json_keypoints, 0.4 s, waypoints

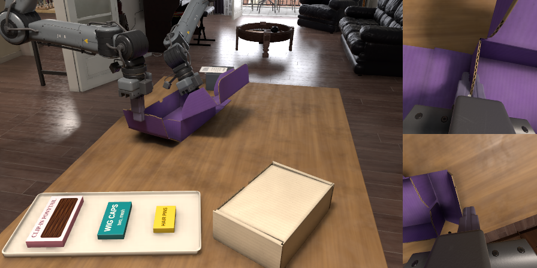R 273 -217 113, 1 -1 -100, -1 -100 1, 0. L 298 115 21, 52 0 -85, 0 -100 0, 6. Base. Camera 902 -964 552, -43 77 -46, 87 49 -1
{"right": {"points": [272.1, -215.7, 232.6, 273.1, -206.7, 112.5, 273.0, -226.7, 112.7]}, "left": {"points": [235.9, 115.5, 123.0, 298.3, 102.1, 20.5, 298.3, 128.5, 20.5]}, "base": [0.0, 0.0, 0.000]}

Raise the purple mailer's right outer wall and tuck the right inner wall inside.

{"right": {"points": [264.2, -155.8, 253.3, 287.6, -114.2, 135.3, 287.1, -198.8, 135.7]}, "left": {"points": [234.1, 115.5, 117.5, 296.3, 105.4, 14.9, 296.3, 125.5, 14.9]}, "base": [0.0, -0.1, 0.000]}
